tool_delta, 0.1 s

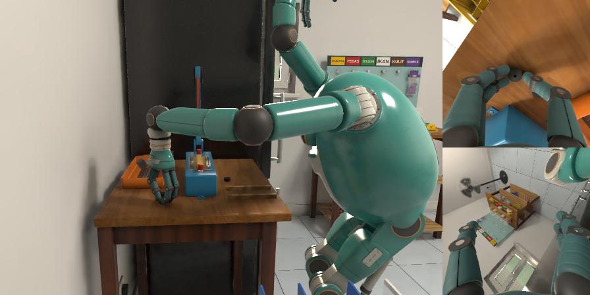R 389 -243 1413, 55 71 43, -73 66 -16, 126, tips 0 -75 146, 12 74 147, -12 74 147. L -171 360 945, 1 100 -1, -76 1 65, 21, tips 0 19 146, 12 -19 147, -12 -19 147. Base. Camera 381, 0 21 98, 100 -1 0

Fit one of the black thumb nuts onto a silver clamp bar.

R500500500t500500500 L500500504500500500482t500497500i500503500m500503500 B500500500
